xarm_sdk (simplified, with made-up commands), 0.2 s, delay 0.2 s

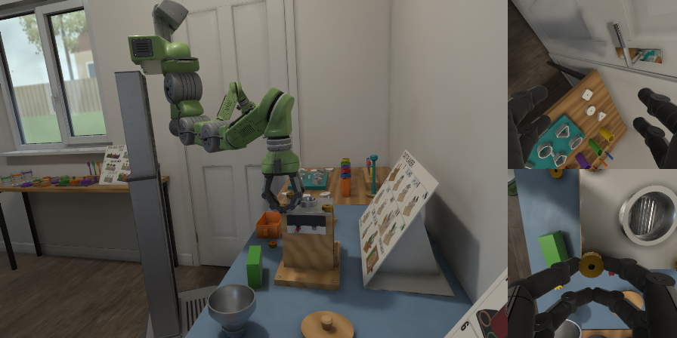R 284 -696 193, 2 -1 -100, 89 -46 2, 19, tips 18 -18 146, 18 17 146, -18 5 141, -18 -5 141. L 513 429 328, 52 28 -81, 72 38 59, 98, tips 19 57 147, 18 -57 147, -18 -57 147, -18 57 147. Base. Camera 49 -1425 466, 21 95 -21, 97 -24 -8
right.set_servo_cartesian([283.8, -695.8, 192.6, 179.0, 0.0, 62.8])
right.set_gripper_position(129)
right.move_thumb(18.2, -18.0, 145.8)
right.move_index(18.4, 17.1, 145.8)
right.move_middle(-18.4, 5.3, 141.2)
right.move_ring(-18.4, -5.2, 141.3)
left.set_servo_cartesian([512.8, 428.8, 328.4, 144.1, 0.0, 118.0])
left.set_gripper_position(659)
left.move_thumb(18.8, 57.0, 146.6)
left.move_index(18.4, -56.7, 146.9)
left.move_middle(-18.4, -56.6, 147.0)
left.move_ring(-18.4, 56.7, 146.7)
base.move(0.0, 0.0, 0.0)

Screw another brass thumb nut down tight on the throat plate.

right.set_servo_cartesian([282.6, -695.7, 193.1, 179.1, 0.0, 59.7])
right.set_gripper_position(22)
right.move_thumb(18.2, 13.0, 127.8)
right.move_index(18.4, -26.9, 116.6)
right.move_middle(-18.4, -24.7, 120.2)
right.move_ring(-18.4, 24.8, 120.3)
left.set_servo_cartesian([512.6, 428.9, 328.5, 144.0, 0.0, 118.0])
left.set_gripper_position(661)
left.move_thumb(18.8, 57.1, 146.5)
left.move_index(18.4, -57.1, 146.9)
left.move_middle(-18.4, -56.9, 147.0)
left.move_ring(-18.4, 57.0, 146.7)
base.move(0.1, 0.0, 0.0)
